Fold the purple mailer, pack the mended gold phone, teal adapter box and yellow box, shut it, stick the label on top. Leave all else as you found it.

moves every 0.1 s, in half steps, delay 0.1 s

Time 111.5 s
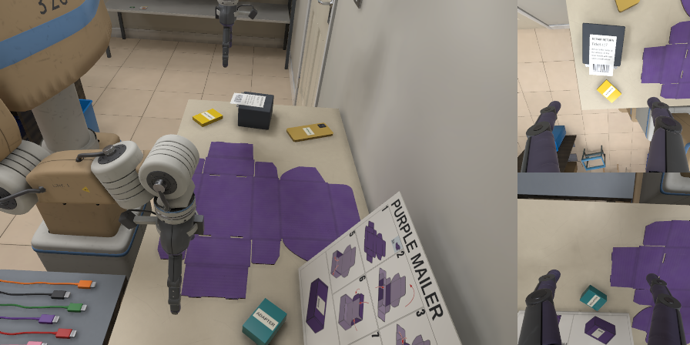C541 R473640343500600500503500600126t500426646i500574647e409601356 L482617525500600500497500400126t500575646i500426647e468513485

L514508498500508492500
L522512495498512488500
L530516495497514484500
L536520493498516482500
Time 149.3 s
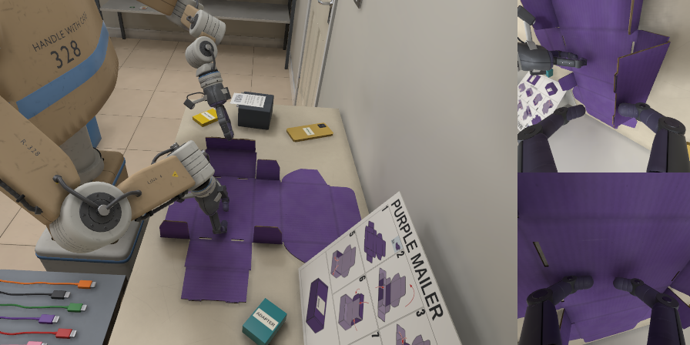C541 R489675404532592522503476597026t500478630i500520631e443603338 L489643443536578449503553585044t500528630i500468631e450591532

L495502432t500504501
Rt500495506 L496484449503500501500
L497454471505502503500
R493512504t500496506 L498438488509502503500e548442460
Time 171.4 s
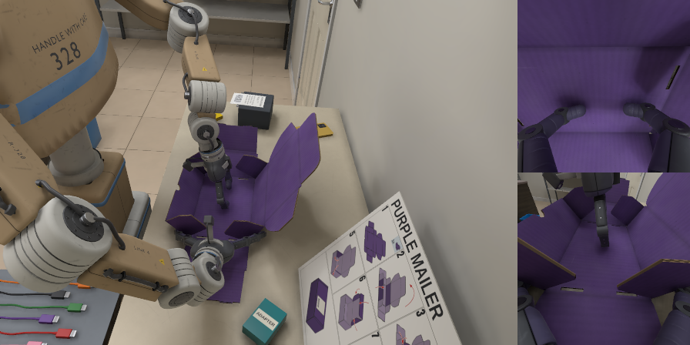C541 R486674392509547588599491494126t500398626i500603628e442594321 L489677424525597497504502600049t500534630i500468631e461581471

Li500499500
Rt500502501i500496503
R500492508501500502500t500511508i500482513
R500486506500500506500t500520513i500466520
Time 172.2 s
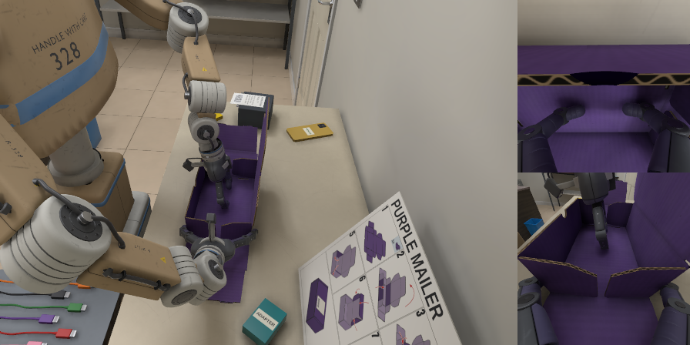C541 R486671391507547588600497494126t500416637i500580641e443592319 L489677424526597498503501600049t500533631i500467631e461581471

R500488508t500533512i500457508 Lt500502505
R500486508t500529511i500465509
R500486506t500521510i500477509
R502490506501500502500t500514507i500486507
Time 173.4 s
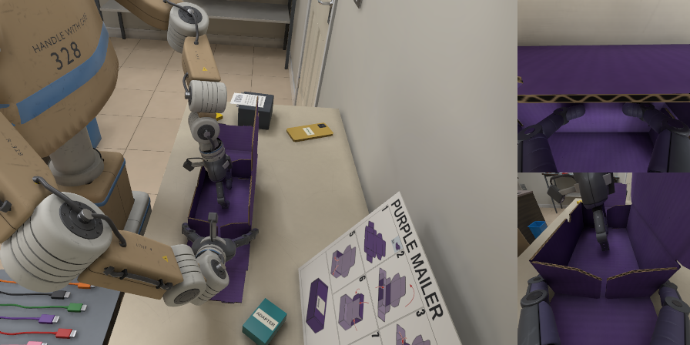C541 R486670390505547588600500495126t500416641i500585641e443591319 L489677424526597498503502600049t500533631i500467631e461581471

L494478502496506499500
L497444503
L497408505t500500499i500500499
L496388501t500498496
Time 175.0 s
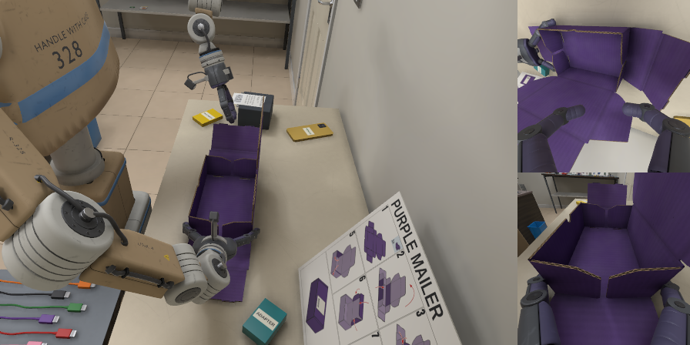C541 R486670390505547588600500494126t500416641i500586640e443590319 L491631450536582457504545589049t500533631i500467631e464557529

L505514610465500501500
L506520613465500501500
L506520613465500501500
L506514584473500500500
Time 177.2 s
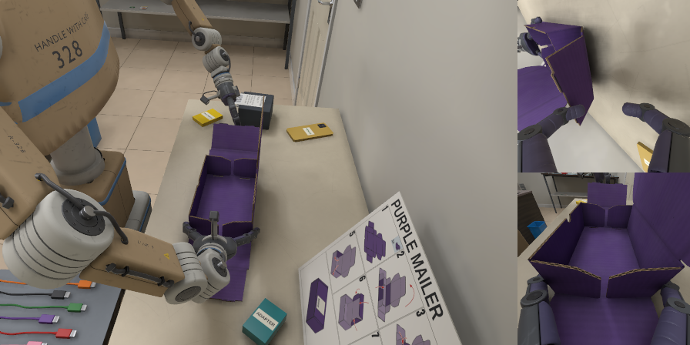C541 R486670391505547588600500494126t500416641i500586640e443590319 L494661480535561429505574567049t500533631i500467631e435579555

L495490443e517512482
L493464437499500498500e517498488
L492454433
L493460431
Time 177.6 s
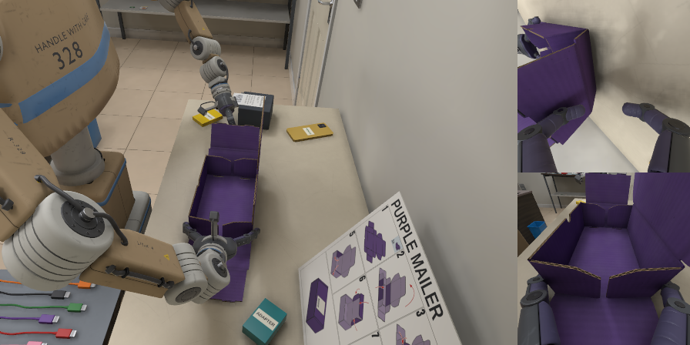C541 R486670391505547588600500494126t500416641i500586640e443590319 L493661469536561429505574567049t500533631i500467631e439582551

L492470429
L491480425
L492492427506498498500
L494502433511498496500i500500501
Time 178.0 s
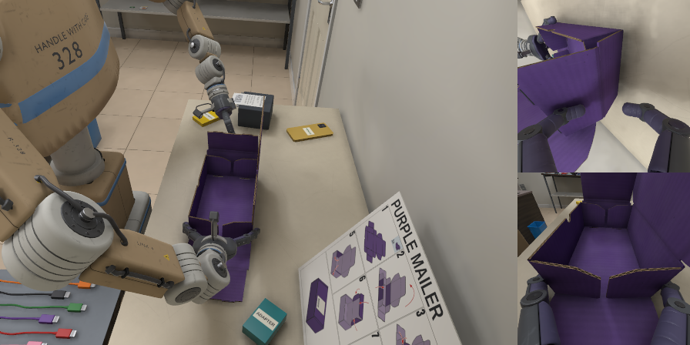C541 R486670391505547588600500494126t500416641i500586640e443590319 L492655454536561429505574567049t500533631i500468631e444583546

L495508443520496496500
L494512456529496493500e542504441
L495514470539496492500e549494434
L495514483549496491500e553488422
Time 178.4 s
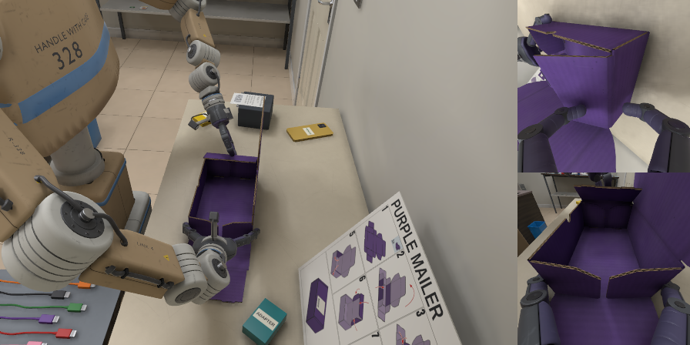C541 R486670390505547588600500494126t500416641i500586640e443590319 L492657442539568438506565576048t500533631i500469631e451586536

L496516493554496491500i500498501e553490408
L496516495555496489500e548494393
L499518498555496487500
L499516498553496488500
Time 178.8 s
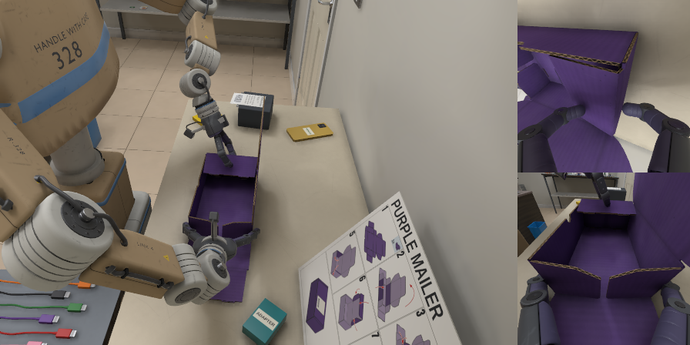C541 R486670390505547588600500494126t500416641i500586640e443590319 L491661440546582465507535593049t500533631i500467631e461584519

L500510500536498493500i500500501
L499502503516498497500
hold
hold
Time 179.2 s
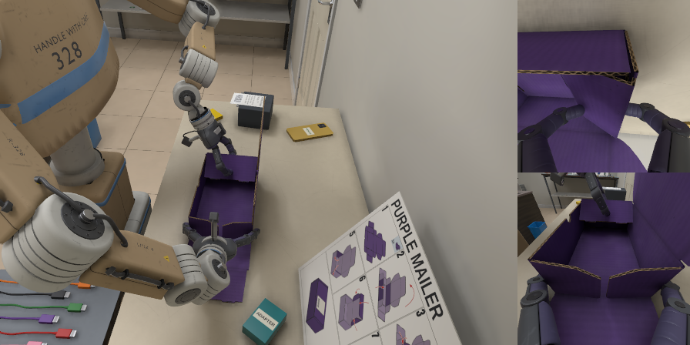C541 R486670390505547588600500494126t500416641i500586640e443590319 L491663440551585486508511599050t500533631i500466632e463586503

Li500501500
hold
L499500503t500496499
L498510507503498497500
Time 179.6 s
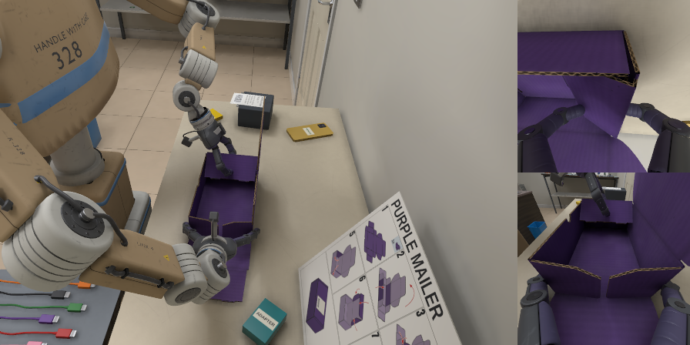C541 R486670390505547588600500494126t500416641i500586640e443590319 L491663440551585487507511599050t500533631i500467632e463587502

L498520513505498494500t500501501
L497524511503498495500t500499500i500507498
L499522511501500496500
L499520511501500496500
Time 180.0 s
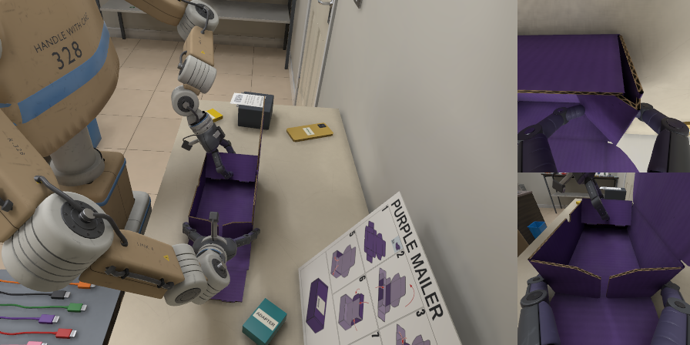C541 R486670390505547588600500494126t500416641i500586640e443590319 L491667441553584489506509599047t500531631i500467631e462588502

L499516511501500496500t500496498i500508498
L499510509t500496498
Lt500496499i500506499
L499498503t500497500i500505499
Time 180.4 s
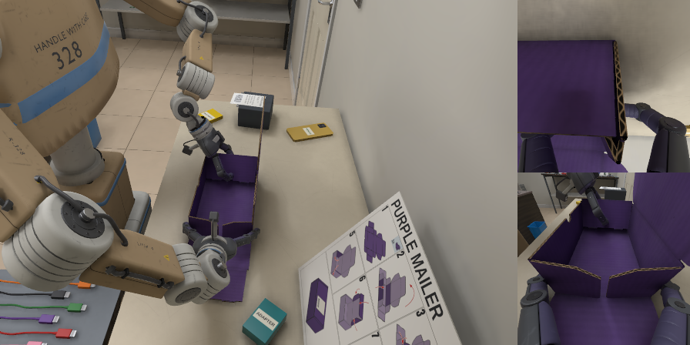C541 R486670391505547588600500494126t500416641i500586640e443590319 L492671443555583490506508599037t500527629i500474630e462589503

Lt500497500i500506498
Lt500497499i500507498
Lt500496499i500508497
Lt500496499i500508497
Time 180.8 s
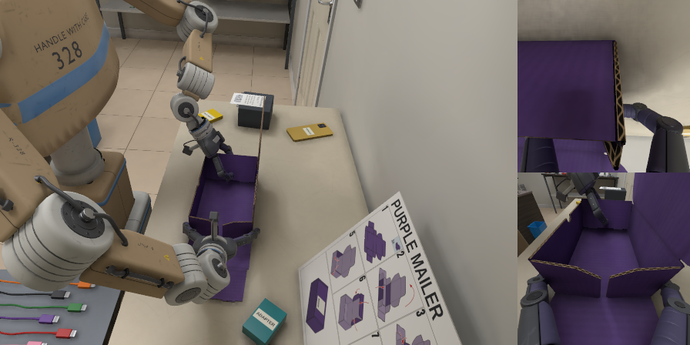C541 R486670391505547588600500494126t500416641i500586640e443590319 L492671443555583490507508599030t500523629i500477629e462589503

Lt500495499i500508497
Lt500495499i500509497
L497502505t500494499i500510497
L498510507501500497500t500494498i500511496
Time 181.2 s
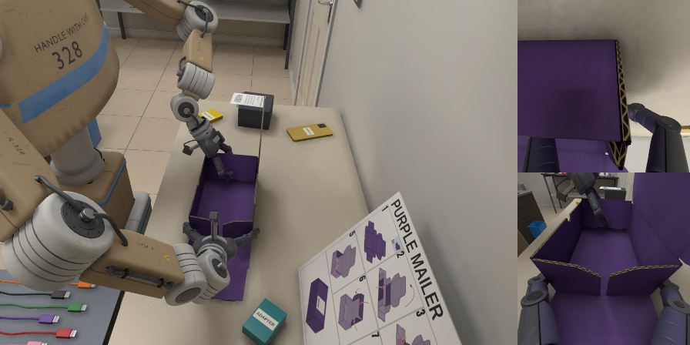C541 R486670390505547588600500494126t500416641i500585640e443590319 L492671443555583490507508599024t500521629i500480629e462589503

L499512509501500496500t500493498i500512496
Lt500493498i500512496
L497504505t500493498i500511496
Lt500493498i500512496
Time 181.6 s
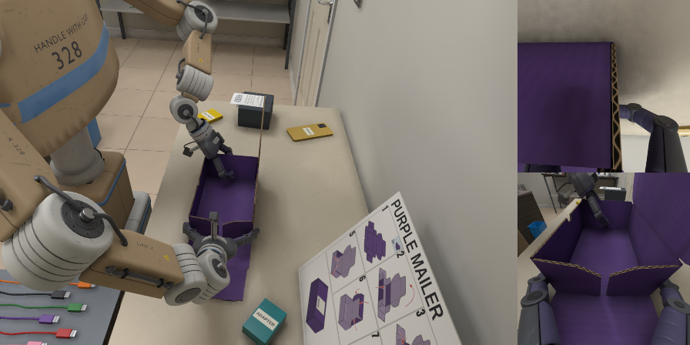C541 R486670390505547588600500494126t500416641i500585640e443590319 L492672444557581490507507600015t500517628i500485628e462589503

L499500504503500501500t500492497i500513495
L499498504504500501500t500491497i500514494
L499496504506500500500t500491496i500515493
L497494503506500498500t500490496i500516492
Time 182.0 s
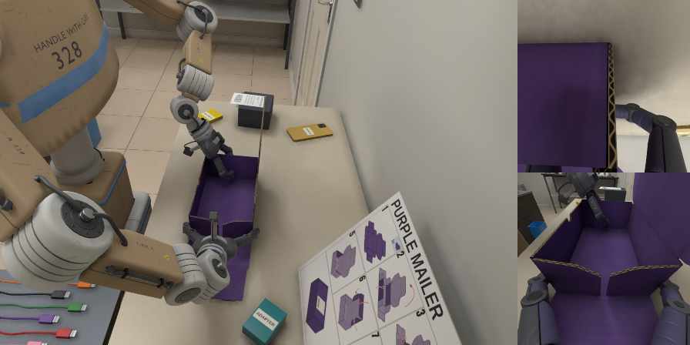C541 R486670390505547588600500494126t500416641i500585640e443590319 L492672445557582491507506600012t500515628i500486629e462589503

L497494503506500498500t500489495i500517491
L497494505506500498500t500491496i500515492
L499498504506500500500t500494497i500512494
L499504504508500500500
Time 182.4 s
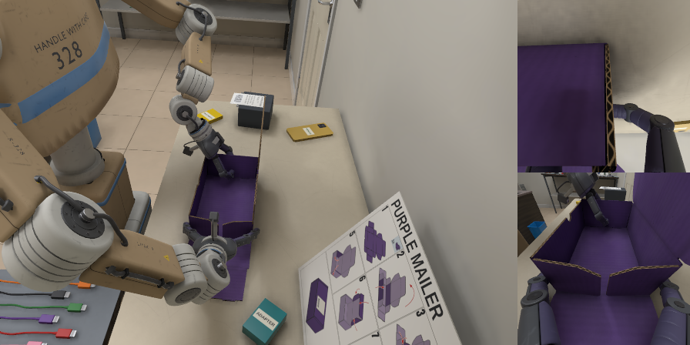C541 R486670390505547588600500494126t500416641i500585640e443590319 L492672445557582495507502600009t500513629i500487630e461591501

L499510503508500500500
L497512503508500500500
L495512504t500492496i500513493
Lt500491496i500515492
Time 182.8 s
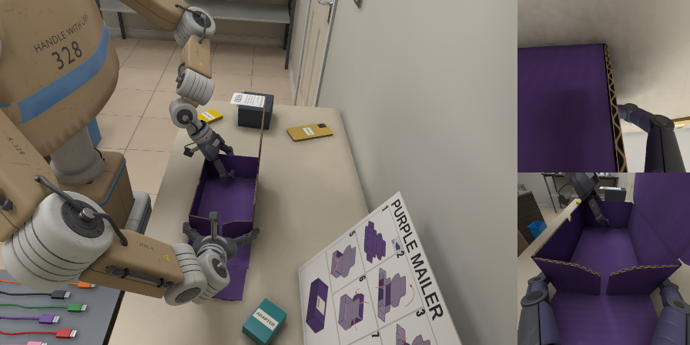C541 R486670390505547588600500494126t500417641i500585640e443590319 L493673445558582499507496600007t500512628i500489628e460592498

L494506502t500490495i500516491
Lt500489494i500518489
Lt500487493i500520488
R499496503 L494506502502500499500t500490494i500516490
L494508502504500501500t500492496i500513493
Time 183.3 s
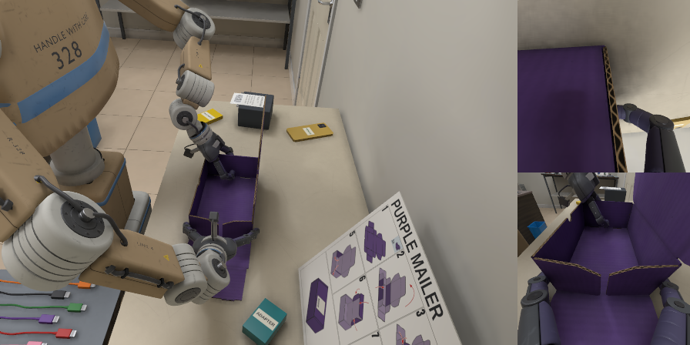C541 R486670390505547588600500494126t500417641i500585640e443590319 L493674446558582500507495600005t500511627i500490628e460592498

L494512502t500494497i500510495
L494516502t500495498i500508496
L495518504t500496499i500506498
L495516504
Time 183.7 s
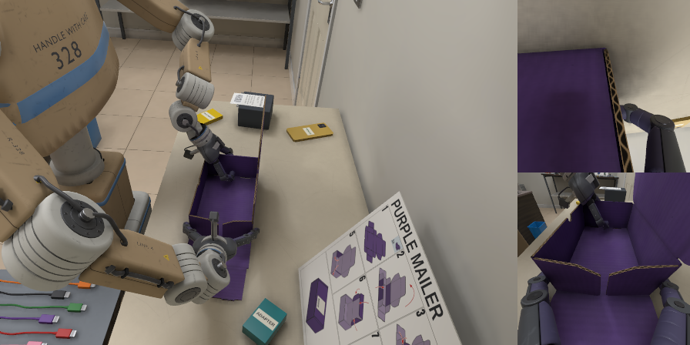C541 R486670391505547588600500494126t500417641i500585640e443590319 L493675446557582501507494600005t500512627i500490627e460593497

L495520504t500497499i500505498
L497522503501502497500i500504499
L497522503t500497499
hold
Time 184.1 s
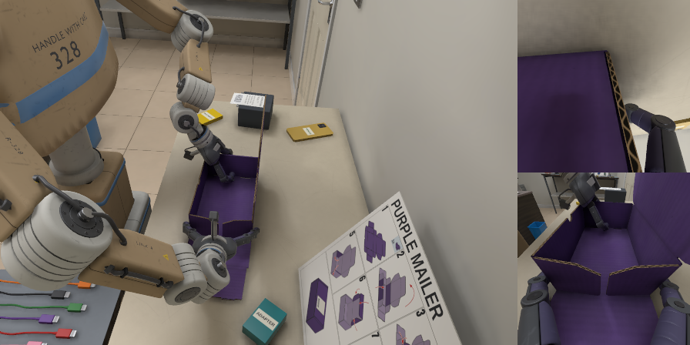C541 R486670391505547588600500494126t500417641i500585640e444590319 L492676445556583503507492599005t500513628i500491627e460593496

Lt500496499
Li500502499
hold
Lt500496499
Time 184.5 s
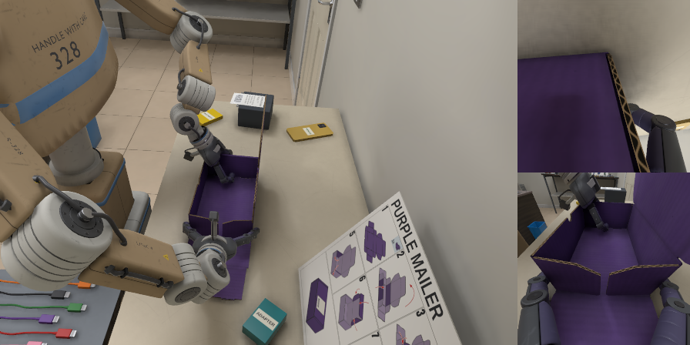C541 R486670391505547588600500494126t500416641i500585640e444590319 L492676445555583504506491599006t500514628i500492627e459594495

hold
hold
Li500502500
hold
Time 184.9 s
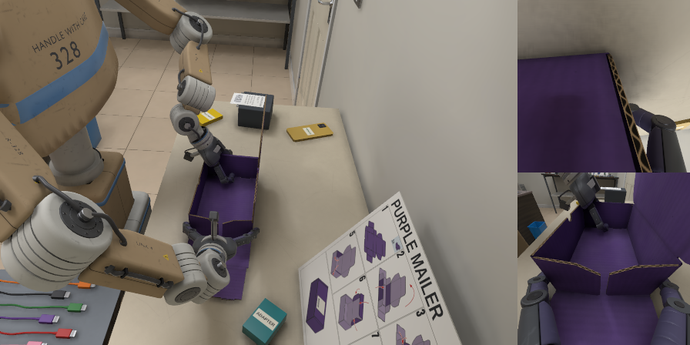C541 R486670391505547588600500494126t500416641i500585640e444590319 L492677445555583504506491599006t500514628i500492627e459594495

L497512505495504491500
L498512507494504489500
L498510507494504487500
L495512506495504485500
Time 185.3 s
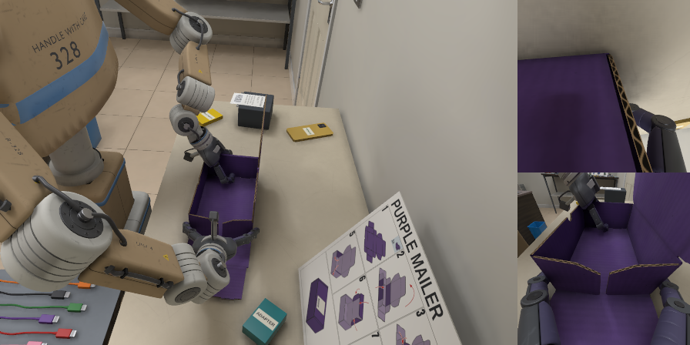C541 R486670390505547588600500494126t500416641i500585640e444590319 L492677445556583504506491599006t500514628i500492628e459594495

L495512506495504483500
Ri500495503 L495510506494506481500
hold
hold
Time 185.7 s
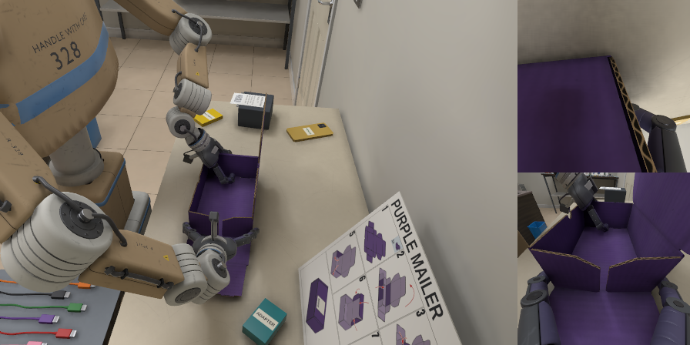C541 R486670390505547588600500494126t500416641i500584641e444590319 L493677446561579504505491599006t500515629i500492627e458595495

hold
hold
R500498506t500502501i500498501 L497508503494506495500
R500496508500502500500t500499500i500501500 L497506503494504502500
R499494504t500498498i500503498 L497506503495504504500
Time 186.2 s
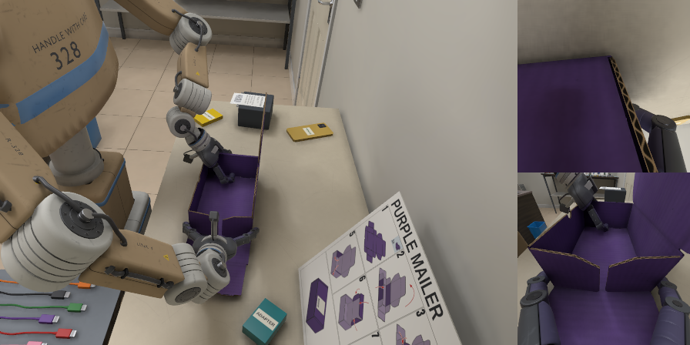C541 R486670391505547588600500494126t500415640i500584641e444590319 L493677446560580504505491599006t500515629i500492627e458595495

R500492494t500497497i500505496 L496504501495504506500
R497490471t500490492i500511492
R495486449t500486488i500513491 L496504501498504501500
R492480429t500491493i500509494
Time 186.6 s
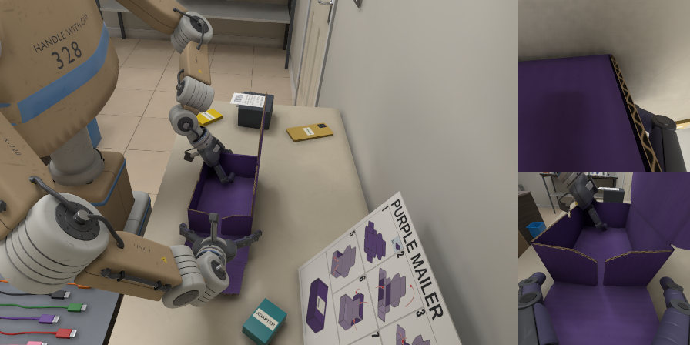C541 R486669387506547588600500493126t500407634i500592636e443590317 L493677446557582503506493600006t500514629i500492627e459594496

R492476421t500498498
R491472413
R492472414
R493480444
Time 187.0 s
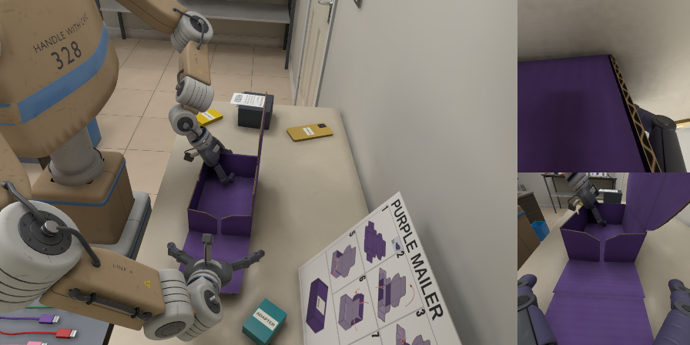C541 R485664370506547588600500493126t500402629i500598632e439585309 L493677446558582503506492600006t500514629i500492627e459594496

hold
hold
R499498504
hold
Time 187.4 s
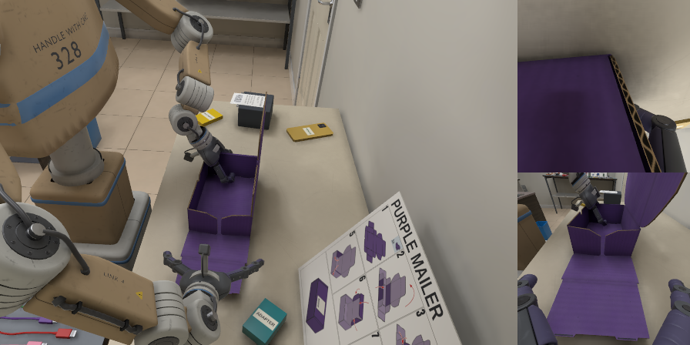C541 R485662365506547588600500493126t500402630i500598632e438583307 L493677446558582503506493600006t500514629i500492627e459594496

Rt500503503i500497503
Rt500511509i500489508
Rt500518513i500481512
Rt500519513i500480512
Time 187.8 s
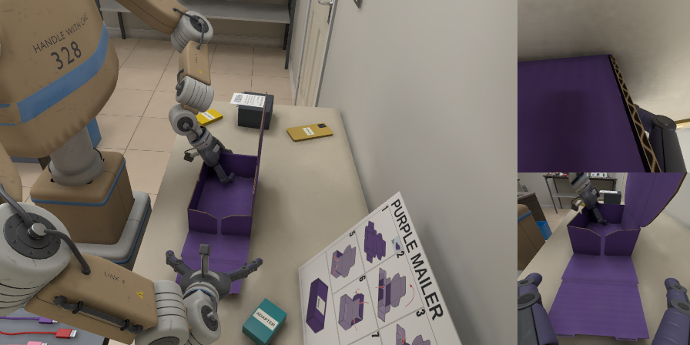C541 R485663365506547588600500493126t500409636i500592637e438583307 L493677446558582503506492600006t500515629i500492627e459594496

Ri500486508
hold
hold
Rt500501500
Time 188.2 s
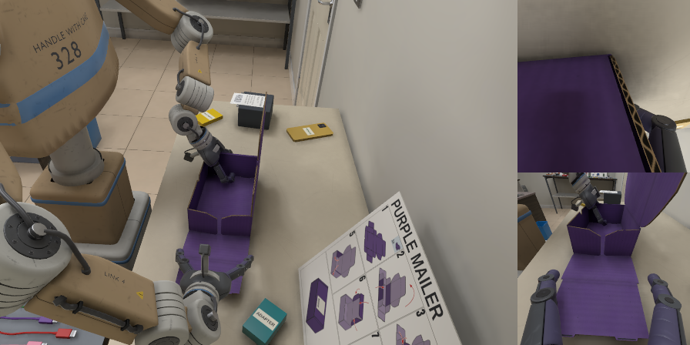C541 R485663365506547588600500493126t500425646i500575646e438583307 L493677446558582503506492600006t500515629i500492627e459594496

R498496501499498498500t500506500i500493500
R496494495491490490500t500512500i500487500
R497490490481480479500
R496488487477476474500t500509499i500490499
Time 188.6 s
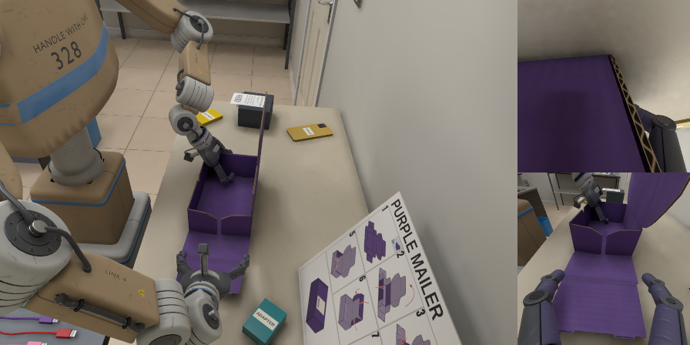C541 R485662364504550586600495498113t500435647i500564647e438582307 L493677446558582503506492600006t500515629i500492627e459594496

R496488487475474474500t500506499i500489499
R496488487475474474500t500506500i500488500
R496488489475474474500t500506500i500487500
R494490489475474474500t500507500i500487495
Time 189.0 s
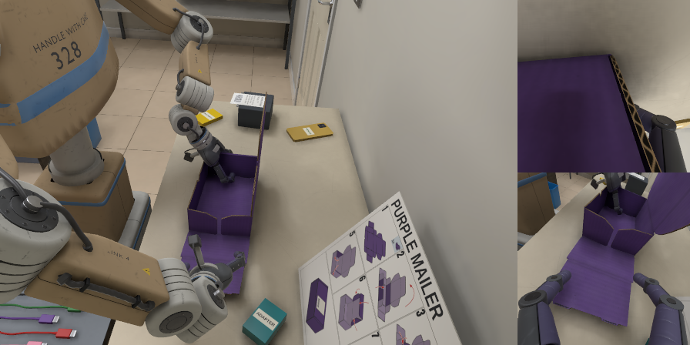C541 R484661360501564577596477518091t500443646i500551646e441572305 L493677446558582503506492600006t500515629i500492627e459594496

R494490489475474474500t500507500i500488491e505472494
R497492490477474474500t500508500i500489486e498480494
R497494490477474474500t500508497i500496493e498484494
R498494492475472474500t500509494i500497494e501484497
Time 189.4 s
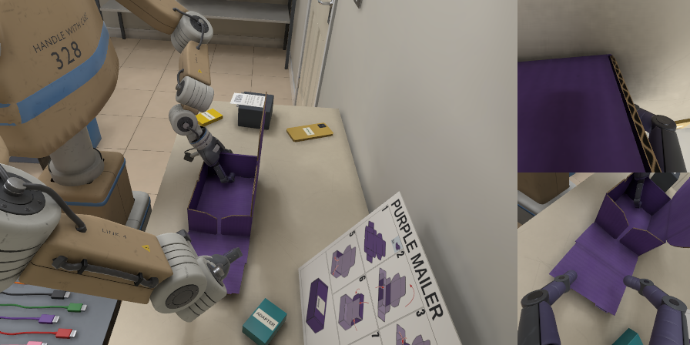C541 R484660358501575566585465539065t500453646i500534635e441566303 L493677446558582503506492600006t500515629i500492627e459594496

R496496493475474474500t500509490
R498498494475474474500
R497502497475474474500t500503494e497490499
R499504498475474474500t500502496
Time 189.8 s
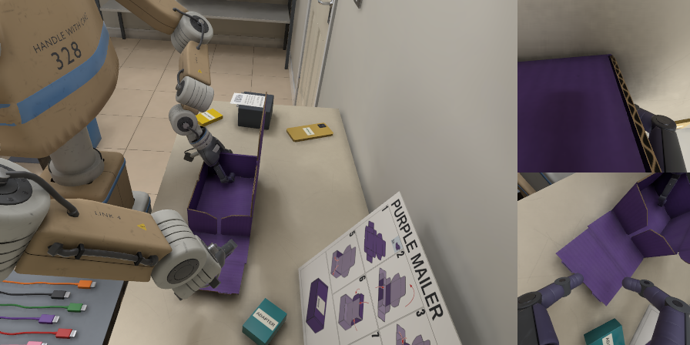C541 R484660355505585552567459561052t500464636i500533631e441562302 L493677446558582503506492600006t500515629i500492627e459594496

R497506499477476474500t500503496
R498506501477474474500t500503501i500496499
R498508501477474474500t500499502i500500501
R500510500475474472500t500501500i500499500e501512502
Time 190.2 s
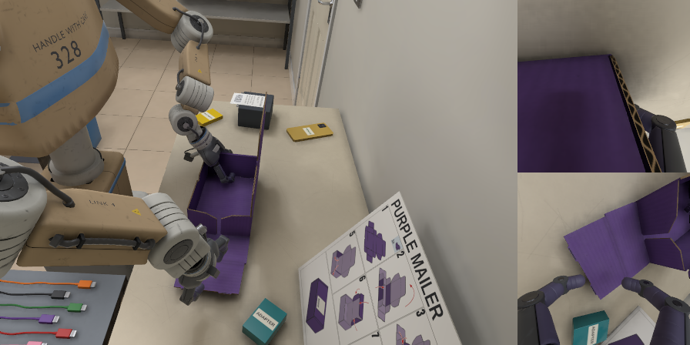C541 R484662354513591539547460579048t500467634i500531631e441561302 L493677446558582503506492600006t500515629i500492627e459593496

R500512500475476472500t500501497i500502500
R498512501475476474500i500501500
R499512503477474474500
R499512503477474474500
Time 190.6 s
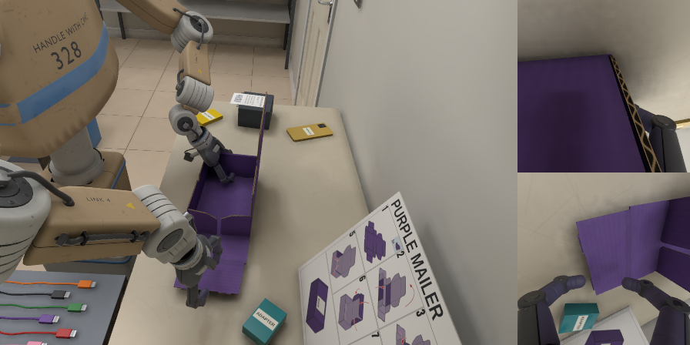C541 R484665354525593526524468592048t500467631i500532631e441563302 L493677446558582503506492600006t500515629i500492627e459594496

R500512500478478476500e494524500
R500506500484486484500e494522500
hold
hold
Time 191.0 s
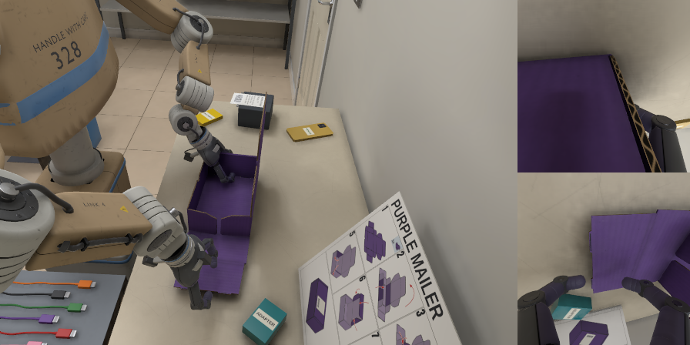C541 R485668353535592519507478597048t500467631i500532632e440567302 L493677446558582503506492600006t500515629i500492627e459594496

hold
hold
R494518508501502497500
R492538513
R492538513499502498500
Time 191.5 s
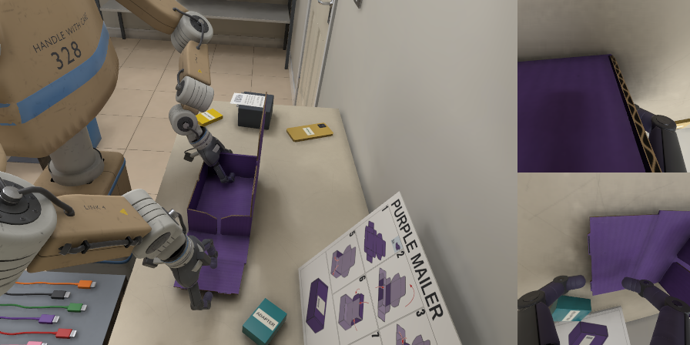C541 R484671354536592519508477597048t500467631i500532632e440568303 L493677446558582503506492600006t500515629i500492627e459594496

R495524510
R497512511
R500504513
R500500515
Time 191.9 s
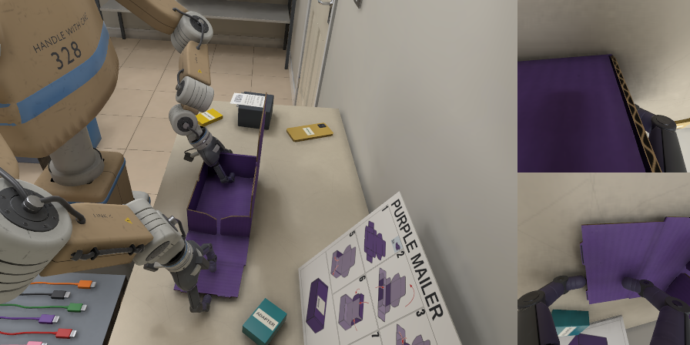C541 R484675356536591518508477597048t500467631i500532631e441572305 L493677446558582503506492600006t500515629i500492627e459594496

R499498517
R498490515
R498482513
R500476513
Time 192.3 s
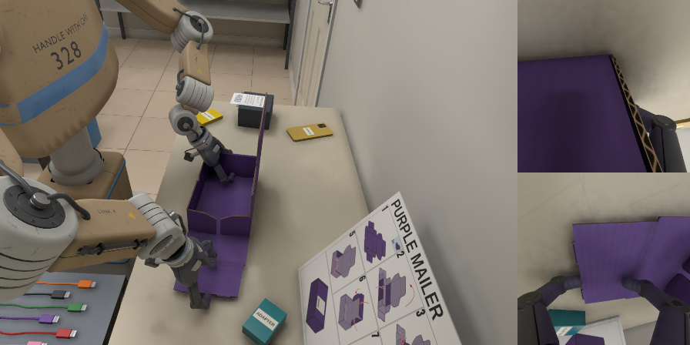C541 R484675358536591518508478597052t500463632i500532632e442573306 L493677446558582503506492600006t500515629i500492627e459594496

R500474515t500505499
R501470516t500507498
R500466521t500508498
R501464525t500510498
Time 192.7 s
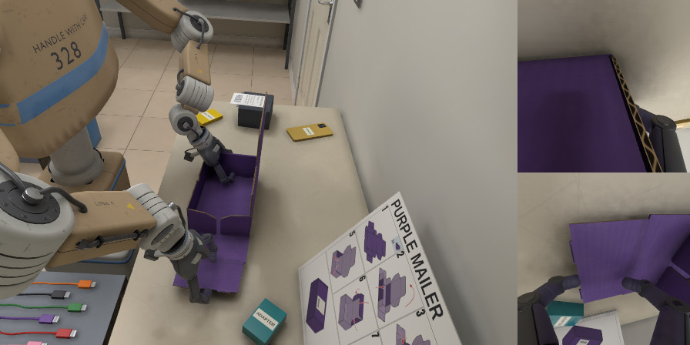C541 R484670359536591518508478597054t500462632i500532632e442570306 L493677446558582503506492600006t500515629i500492627e459594496

R501466529t500510498e516482510
R501468529t500509498e519482513 Li500499500
R500472521t500505499
R499484496t500502500 Li500500501
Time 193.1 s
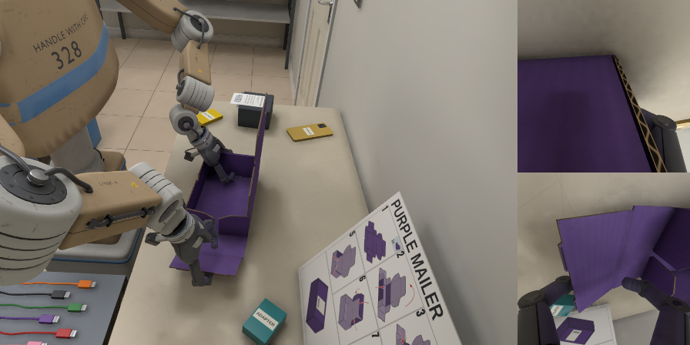C541 R485664364537591518508477597045t500471630i500532632e445567307 L493677446557582502506493600006t500515629i500492627e459593496

R494500468t500500501
R494516460
R495530464t500498500
R495538472t500498500
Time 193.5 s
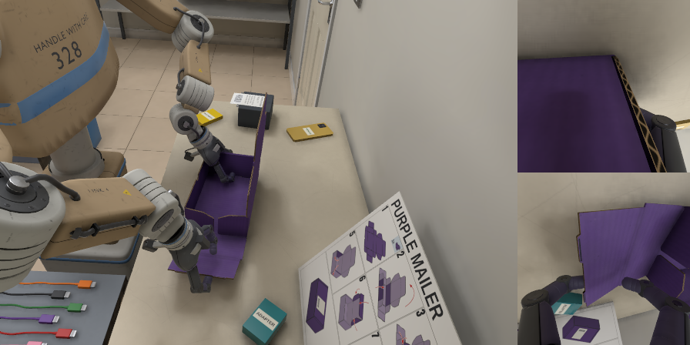C541 R484665358536591518508477597045t500471631i500532632e442566304 L493677446557582502507493600006t500515629i500492627e459593497

R497536478t500497500
R496524489
R497508497t500498500
R498498501
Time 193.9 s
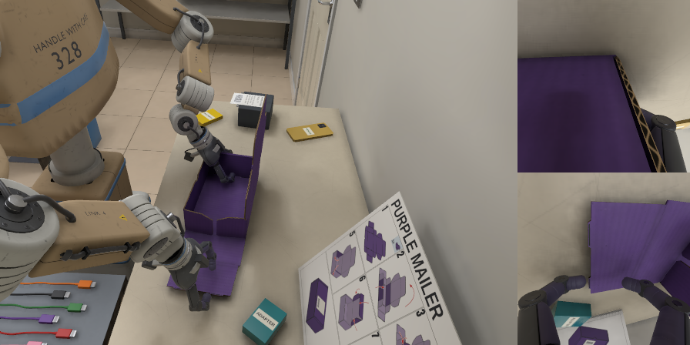C541 R484672354536591518508477597048t500468631i500532632e440570303 L493677446557582502507492599006t500515629i500492627e459594496

hold
R497498503500502500500
R484508509500506500500
R472516517500510500500
R477512526503508501500e511512513
